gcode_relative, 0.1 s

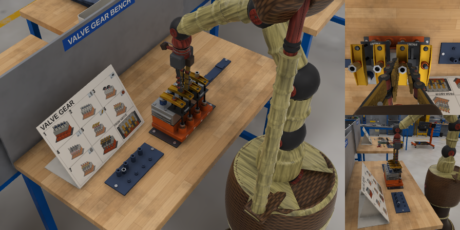R 516 -2 230, 0 0 -100, -21 98 0, 18. Base. Camera -424 941 1451, 50 -47 -72, -70 -71 -2

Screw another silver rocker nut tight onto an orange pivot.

G91 G1 X0.0 Y0.0 Z0.0 A0.0 B0.0 C0.0 S31.1
